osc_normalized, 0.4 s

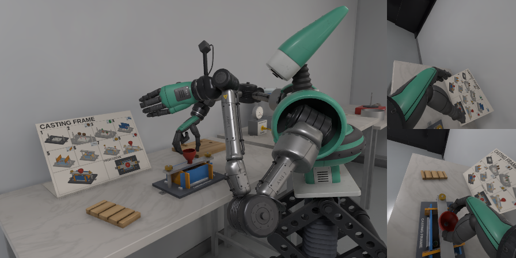R 467 6 137, -17 20 -96, 87 49 -5, 50, tips 15 14 124, 24 79 126, 6 79 125, -10 43 56, -22 42 51. L 465 253 373, 68 -70 -23, -69 -71 14, 96, tips 15 12 123, 21 -106 124, 4 -106 125, -13 -107 122, -28 -104 102. Base. Camera 127 1030 455, 29 -93 -21, -96 -29 -4

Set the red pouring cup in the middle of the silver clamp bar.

[-0.005, 0.012, 0.026, 0.014, -0.042, 0.000, 0.27, 0.000, 0.000, 0.000, 0.000, 0.000, 0.000, 0.000, 0.000, 0.000, 0.000, 0.000, 0.000, 0.000, 0.000, 0.000, 0.000, 0.000, 0.000, 0.000, 0.000, 0.000, -1.00, 0.000, 0.000, 0.000, 0.000, 0.000, 0.000, 0.000, 0.000, 0.000, 0.000, 0.000, 0.000, 0.000, 0.000, 0.000, 0.000, 0.000, 0.000]
